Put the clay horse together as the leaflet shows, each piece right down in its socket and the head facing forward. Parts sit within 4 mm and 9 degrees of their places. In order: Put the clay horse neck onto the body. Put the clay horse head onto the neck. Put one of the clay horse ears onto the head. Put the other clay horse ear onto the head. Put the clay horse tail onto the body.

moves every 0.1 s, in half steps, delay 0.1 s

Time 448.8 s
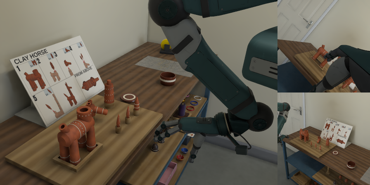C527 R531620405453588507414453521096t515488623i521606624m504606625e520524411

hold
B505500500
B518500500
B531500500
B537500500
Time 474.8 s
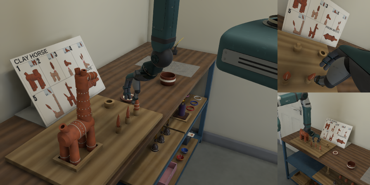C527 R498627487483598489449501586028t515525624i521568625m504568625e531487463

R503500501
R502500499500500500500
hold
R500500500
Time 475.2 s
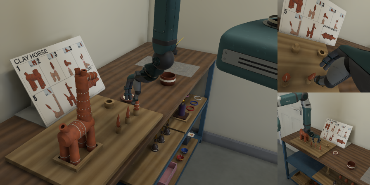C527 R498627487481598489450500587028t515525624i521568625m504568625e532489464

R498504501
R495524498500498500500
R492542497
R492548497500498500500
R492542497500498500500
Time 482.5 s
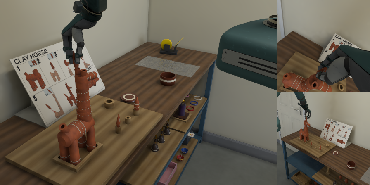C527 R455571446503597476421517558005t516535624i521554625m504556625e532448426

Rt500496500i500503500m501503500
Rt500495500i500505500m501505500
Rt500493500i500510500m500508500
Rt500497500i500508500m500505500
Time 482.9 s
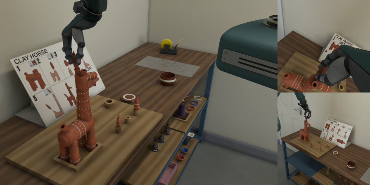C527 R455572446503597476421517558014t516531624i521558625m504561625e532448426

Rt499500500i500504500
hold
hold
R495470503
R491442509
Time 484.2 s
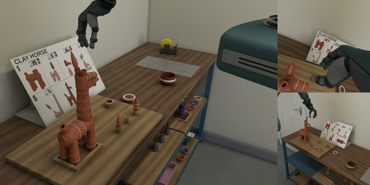C527 R464566466494597478431512571028t515526624i521568625m504568625e539444434

R549588530503510505500
R545594517503508505500
R542596505503506505500
R539598500503504505500
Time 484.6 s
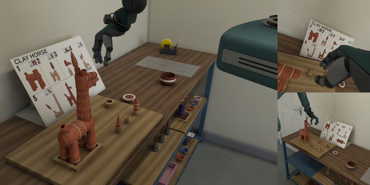C527 R474585473488597480436508577028t515526624i521568625m504568625e535453442

R540598497504504505500
R540598495503504505500
R538598496503504505500
R538598496503504505500
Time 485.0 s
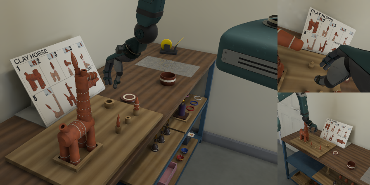C527 R482606472484597483439504579028t515526624i521568625m504568625e528469449

R535592495503504505500
R531578495503504505500
R521548497
hold
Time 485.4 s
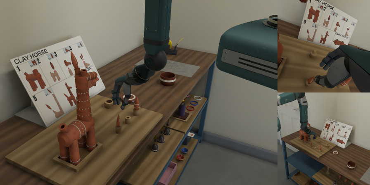C527 R489625471480597485441500581028t515526624i521568625m504568625e524487454

hold
hold
hold
R495522498
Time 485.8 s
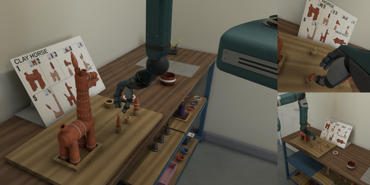C527 R490627471480597486441500581028t515526624i521568625m504568625e524489455

R490544493500498500500
R490548493500496500500
R491542495
R493536494500498500500
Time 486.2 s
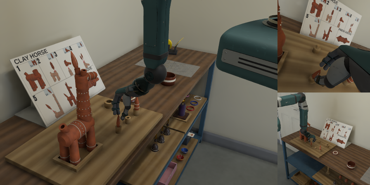C527 R488635470480597485440500580028t515526624i521568625m504568625e522496454

R496528495
R497516497
hold
hold
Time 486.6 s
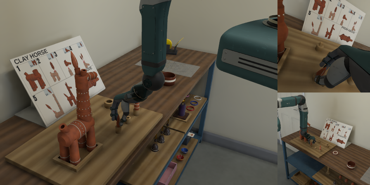C527 R487640469480597485439500580028t515526624i521568625m504568625e521502454

Rt500504500i500496500m500495500
hold
Rt500504500i500496500m500495500
Rt500504500i500495500m500495500
Rm500495500
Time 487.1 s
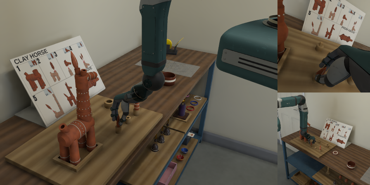C527 R487640469480597485439500580020t515529624i521564625m504564625e521502454

Rt500503500i500495500m500495500
Rt500503500i500495500m500495500
Rt500504500i500495500m500495500
Rt500499500i500495500m500499500
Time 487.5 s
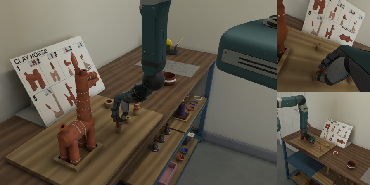C527 R487640469480597485439500580011t515533624i521559625m504558626e521502454

Ri500495500
Ri500495500
Rt500506499i500498499m500497499
Rt501513497i499496497m500495498
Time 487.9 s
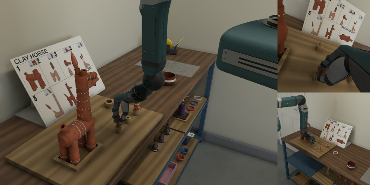C527 R487640469480597485439500580009t515531624i521554626m504557626e521502454

Rt501512497i499497498
Rt501511496i499494497
Rt501511497i500493497m500495498
Ri500492497
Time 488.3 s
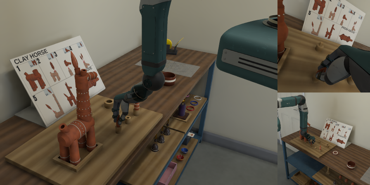C527 R487640469480597485439500580006t516535624i521555625m504556625e521502454

hold
Rt500511497
R500498500
R500480500
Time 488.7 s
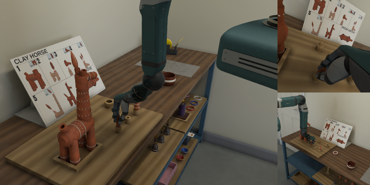C527 R487640469480597485439500580005t516535624i521554625m504556625e521502454

R500458500
R499436498501498502500
R498420496503498501500
R496408495503496501500t500512496
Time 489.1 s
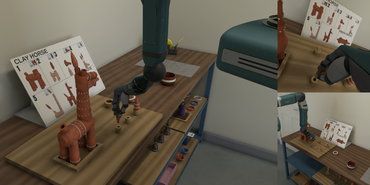C527 R487630469480597486439499579005t516535624i521554625m504556625e522494453

R495400494503496501500t500513496i499492497m501495498
R495396494503496501500t500515495i499491496m501494497
R497396493503496503500t500516494i499490496
R497396493
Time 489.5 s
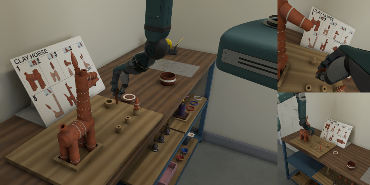C527 R486608468479597487437496578005t516535624i521554625m504556625e526474450

R495396494503496501500
R491396491503496501500
R492398486503494503500
R487398482503492503500
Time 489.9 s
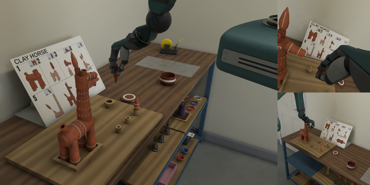C527 R485586467478597489435493576005t516535624i521554625m504556625e534454443

R481402473503490503500
R471410461504486505500
R462422447506482504500t499510497i499493498m500495498
R452446434506478504500t500511496i499492497m500494497
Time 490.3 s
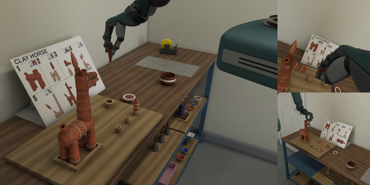C527 R480566460476597491429488569005t516535624i521554625m504556625e545439432

R443470423507476506500t500513495i499491496
R439490420505476506500t500512496i499492496
R442506427505478506500t500514495
R459526455503486503500t500516495i499491496m500494497
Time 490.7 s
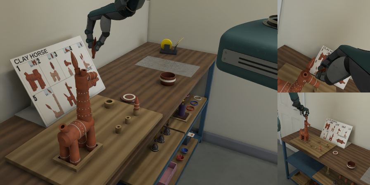C527 R469560445474596491418483555005t515535624i521554625m504556625e546436424

R477538480501494502500
R490530493t500513496i500492497
Rt500510497i500494498m501495498
hold
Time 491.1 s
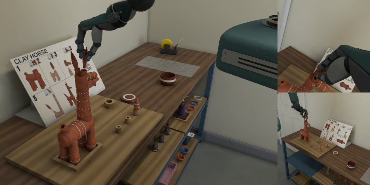C527 R464566441473596491416481551005t515535624i521554625m504555625e539441423

hold
hold
R498504501504496498500
R497508499506494499500
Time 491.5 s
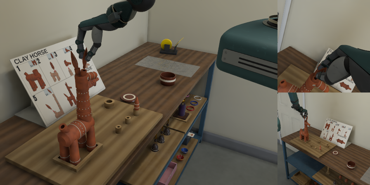C527 R464566441473596491416481551005t515535624i521554625m504556625e538441423

R497508499
R498508501
R499510503
R499512503
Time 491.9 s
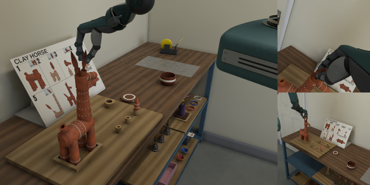C527 R464568441473596493415480548005t515535624i521554625m504556625e537442423

R498510501
R500510500
R500510500
R499510503
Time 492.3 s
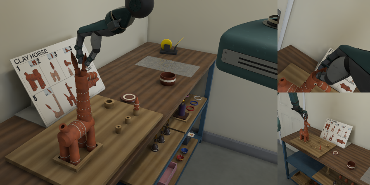C527 R464570441473596493415480549005t515535624i521554625m504556625e535444424

hold
R500502500
Rt500512496i500492497m500494497
Rt499510497i500493498m500495498
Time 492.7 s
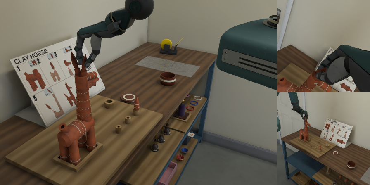C527 R463571441473596493415480549005t515535624i521554625m504556625e534445424

Rt500508497i500495498m500496498
Rt500503499i499498499m500499499
Rt500499500i499501500m500501500
Rt500497500i500504500m500503500
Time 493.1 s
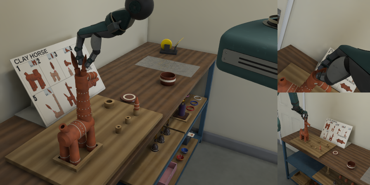C527 R463571441473596493415480549006t515534624i521554625m504556625e534445424

Rt500495500i500505500m500505500
Rt500494500i500509500m501509500
Rt500498500m500506500
Ri500504500
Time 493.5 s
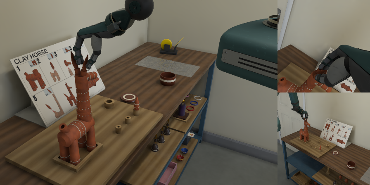C527 R463571441473596493415480549019t515528624i521562625m504563625e534445424

hold
hold
R505468497
R513440499502498499500
R528434509504500498500
